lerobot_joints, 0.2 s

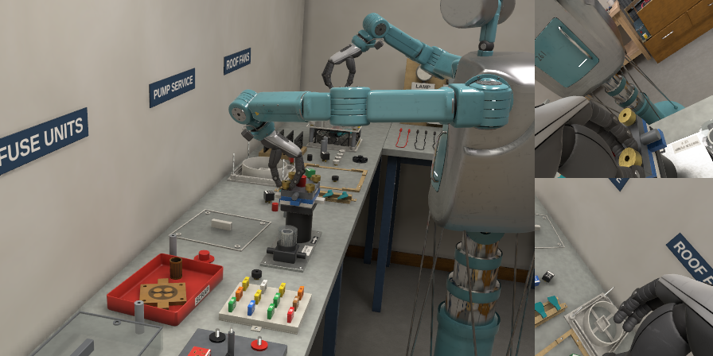R joints 80 73 -49 114 81 -81 24, 473 -340 345, 0 0 -100, 97 26 0, 36, tips 14 21 124, 24 72 125, 6 73 125. L joints 93 16 -100 37 123 -110 -137, 518 200 177, -1 -1 -100, 94 34 -2, 17, tips 16 -31 124, 25 -62 125, 6 -63 125. Torso joints 330. Base. Camera 190 1695 699, 23 -92 -32, -97 -26 4
{"right_j1.pos": 80.3, "right_j2.pos": 73.2, "right_j3.pos": -49.0, "right_j4.pos": 114.4, "right_j5.pos": 81.0, "right_j6.pos": -81.4, "right_j7.pos": 23.6, "right_grip.pos": 38, "right_thumb_x.pos": 14.5, "right_thumb_y.pos": 21.5, "right_thumb_z.pos": 124.1, "right_index_x.pos": 23.8, "right_index_y.pos": 72.5, "right_index_z.pos": 125.1, "right_middle_x.pos": 6.3, "right_middle_y.pos": 72.7, "right_middle_z.pos": 125.3, "left_j1.pos": 93.4, "left_j2.pos": 15.7, "left_j3.pos": -100.4, "left_j4.pos": 37.0, "left_j5.pos": 122.6, "left_j6.pos": -109.7, "left_j7.pos": -136.6, "left_grip.pos": 18, "left_thumb_x.pos": 16.4, "left_thumb_y.pos": -30.6, "left_thumb_z.pos": 124.0, "left_index_x.pos": 24.6, "left_index_y.pos": -62.4, "left_index_z.pos": 125.5, "left_middle_x.pos": 6.3, "left_middle_y.pos": -62.6, "left_middle_z.pos": 125.3, "t1.pos": 330.1, "forward.pos": 0.0, "left.pos": 0.0, "turn_left.pos": 0.0}

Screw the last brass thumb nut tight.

{"right_j1.pos": 80.3, "right_j2.pos": 73.3, "right_j3.pos": -49.0, "right_j4.pos": 114.4, "right_j5.pos": 81.0, "right_j6.pos": -81.3, "right_j7.pos": 23.6, "right_grip.pos": 38, "right_thumb_x.pos": 14.6, "right_thumb_y.pos": 21.2, "right_thumb_z.pos": 124.1, "right_index_x.pos": 23.8, "right_index_y.pos": 72.5, "right_index_z.pos": 125.1, "right_middle_x.pos": 6.3, "right_middle_y.pos": 72.8, "right_middle_z.pos": 125.3, "left_j1.pos": 93.5, "left_j2.pos": 14.4, "left_j3.pos": -100.9, "left_j4.pos": 36.0, "left_j5.pos": 120.9, "left_j6.pos": -111.1, "left_j7.pos": -139.6, "left_grip.pos": 20, "left_thumb_x.pos": 16.4, "left_thumb_y.pos": -30.3, "left_thumb_z.pos": 123.9, "left_index_x.pos": 24.6, "left_index_y.pos": -64.4, "left_index_z.pos": 125.5, "left_middle_x.pos": 6.3, "left_middle_y.pos": -63.6, "left_middle_z.pos": 125.4, "t1.pos": 330.1, "forward.pos": 0.1, "left.pos": -0.2, "turn_left.pos": 0.0}
